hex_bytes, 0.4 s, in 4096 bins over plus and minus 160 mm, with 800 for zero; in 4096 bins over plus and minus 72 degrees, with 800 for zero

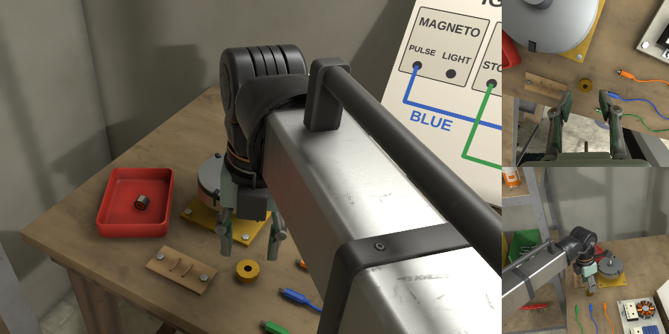R 20 417 363, 0 100 0, 100 0 -8, 47. Base. Camera 481, 3 62 78, 100 -5 0

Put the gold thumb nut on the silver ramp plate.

8097F995580080080083F800800800
